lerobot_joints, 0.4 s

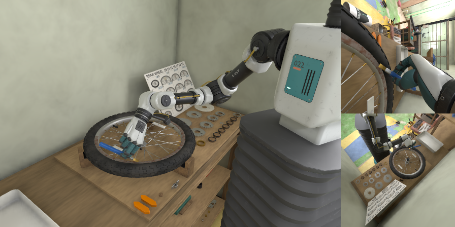R joints -6 43 110 64 -52 -78, 462 -345 930, 57 -17 -80, 29 96 0, 8, tips 16 33 124, 24 57 126, 6 57 125, -10 43 56, -22 42 51. Torso joints 444. Base. Camera 645 387 1477, -40 -80 -45, -90 43 4
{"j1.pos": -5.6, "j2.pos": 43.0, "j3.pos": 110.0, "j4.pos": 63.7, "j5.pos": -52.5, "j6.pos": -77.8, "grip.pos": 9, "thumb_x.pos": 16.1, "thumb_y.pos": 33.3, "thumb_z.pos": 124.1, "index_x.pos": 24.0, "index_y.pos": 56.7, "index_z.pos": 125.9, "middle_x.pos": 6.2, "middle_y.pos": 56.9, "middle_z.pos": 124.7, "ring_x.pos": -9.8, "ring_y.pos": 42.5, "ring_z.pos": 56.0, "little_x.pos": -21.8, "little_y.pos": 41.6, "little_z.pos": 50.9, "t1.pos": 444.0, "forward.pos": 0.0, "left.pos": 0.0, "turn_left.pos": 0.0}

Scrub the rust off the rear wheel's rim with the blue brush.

{"j1.pos": -12.8, "j2.pos": 52.9, "j3.pos": 114.4, "j4.pos": 82.0, "j5.pos": -50.9, "j6.pos": -93.4, "grip.pos": 0, "thumb_x.pos": 18.3, "thumb_y.pos": 56.3, "thumb_z.pos": 115.2, "index_x.pos": 21.2, "index_y.pos": 43.7, "index_z.pos": 120.9, "middle_x.pos": 5.5, "middle_y.pos": 47.6, "middle_z.pos": 119.9, "ring_x.pos": -9.9, "ring_y.pos": 42.6, "ring_z.pos": 55.8, "little_x.pos": -21.0, "little_y.pos": 40.8, "little_z.pos": 51.6, "t1.pos": 444.0, "forward.pos": 0.0, "left.pos": 0.0, "turn_left.pos": 0.0}
